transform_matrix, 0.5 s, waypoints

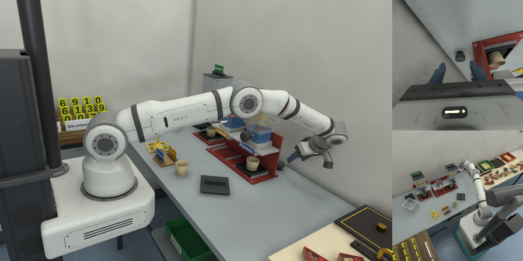R 788 -112 95, 13 60 -79, -98 21 0, 60. Base. Camera -104 -694 585, 51 77 -38, 85 -52 7
matrix: -0.167 -0.977 0.131 0.788 -0.769 0.212 0.603 -0.112 -0.617 0.000 -0.787 0.095; gripper: 0.060
base: 0.000 0.000 0.000

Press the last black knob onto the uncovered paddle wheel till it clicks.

matrix: -0.167 -0.977 0.131 0.796 -0.769 0.212 0.603 -0.031 -0.617 0.000 -0.787 0.026
